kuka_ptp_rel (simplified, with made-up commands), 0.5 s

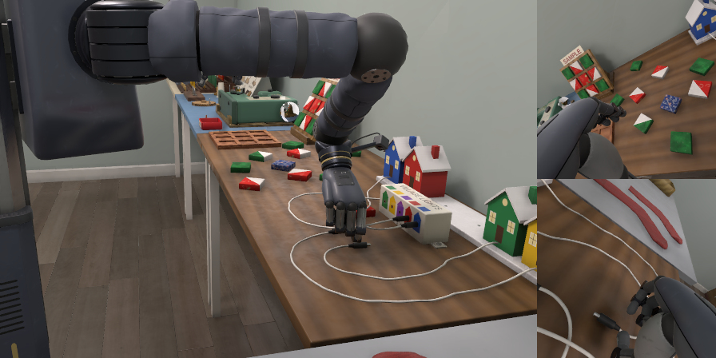R joints 92 31 -124 95 -93 95 0, 462 -261 21, 1 -3 -100, -42 -91 3, 13, tips 18 27 107, 17 67 108, 6 43 74, -10 40 66, -21 39 60. L joints 40 58 -14 118 58 -97 31, 506 343 256, 0 0 -100, -100 0 0, 96, tips 15 12 123, 21 -106 124, 4 -106 125, -13 -107 122, -28 -104 102. Torso joints 686. Camera -150 -888 412, 53 79 -30, 83 -55 2

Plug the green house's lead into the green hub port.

R: PTP_REL {A1 -2.58, A2 -0.94, A3 -0.61, A4 -2.17, A5 -1.45, A6 -1.81, A7 -0.01}
R: GRIP(2.9)
R: SET_thumb({thumb_x 0.1, thumb_y 2.2, thumb_z 0.1})
R: SET_index({index_x 1.0, index_y -6.7, index_z 0.2})
